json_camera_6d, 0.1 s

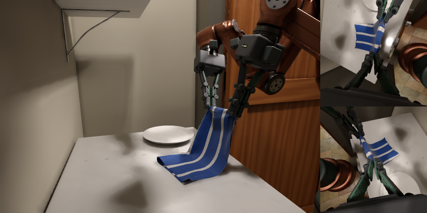R 157 -12 653, -9 91 -41, -97 -17 -16, 7. L 199 7 540, -31 93 20, 91 23 35, 5. Camera 290, -2 -98 -21
{"right": {"position": [0.157, -0.012, 0.653], "rotation": [0.211, -0.388, -0.897, -0.973, -0.169, -0.156], "gripper": 0.007}, "left": {"position": [0.199, 0.007, 0.540], "rotation": [-0.281, -0.286, 0.916, 0.908, 0.229, 0.350], "gripper": 0.005}}

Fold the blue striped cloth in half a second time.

{"right": {"position": [0.153, 0.014, 0.643], "rotation": [0.252, -0.362, -0.897, -0.964, -0.179, -0.199], "gripper": 0.007}, "left": {"position": [0.204, 0.031, 0.537], "rotation": [-0.302, -0.268, 0.915, 0.916, 0.183, 0.356], "gripper": 0.007}}
